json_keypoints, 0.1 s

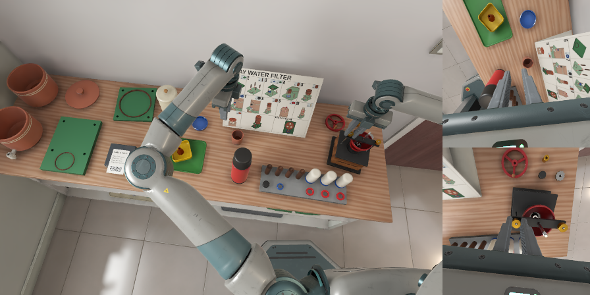R 606 -127 881, 0 0 -100, -38 -92 0, 19. L 632 356 1000, 0 0 -100, 94 -33 0, 25. Base. Camera 140 375 1827, 40 0 -92, -1 -100 0
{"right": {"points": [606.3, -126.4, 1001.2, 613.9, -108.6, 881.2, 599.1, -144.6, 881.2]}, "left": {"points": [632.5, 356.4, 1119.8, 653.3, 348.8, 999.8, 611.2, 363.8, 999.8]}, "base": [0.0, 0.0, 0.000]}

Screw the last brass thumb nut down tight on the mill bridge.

{"right": {"points": [606.7, -126.5, 1001.3, 615.0, -121.2, 881.3, 598.2, -132.6, 881.3]}, "left": {"points": [632.1, 355.9, 1119.8, 653.0, 348.6, 999.8, 610.8, 363.5, 999.9]}, "base": [0.0, 0.1, 0.000]}
